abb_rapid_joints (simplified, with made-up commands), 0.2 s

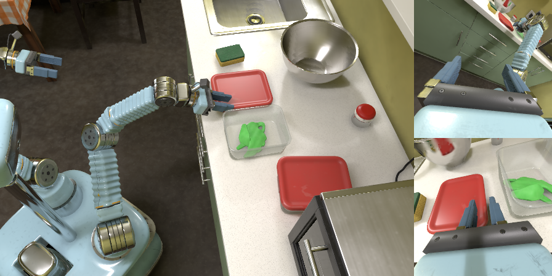R joints 124 -81 37 86 70 64 172, 575 -298 954, 64 -63 -44, -70 -71 0, 30. L joints 22 -24 -10 108 51 82 112, 354 295 932, 59 -74 -32, -64 -67 38, 94. Torso joints 235. Camera -53 -666 1927, 42 30 -86, 59 -81 1
T_ROB_R: MoveAbsJ [123.9,-80.6,37.2,86.4,69.6,64.4,171.9], v10, fine, tool0;
T_ROB_R: g_MoveTo 29.9;
T_ROB_L: MoveAbsJ [21.5,-24.5,-9.9,107.9,50.6,82.0,112.1], v10, fine, tool0;
T_ROB_L: g_MoveTo 94.0;
Set_torso [234.8];

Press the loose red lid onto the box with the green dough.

T_ROB_R: MoveAbsJ [122.5,-80.1,39.8,87.9,68.1,61.4,171.9], v60, fine, tool0;
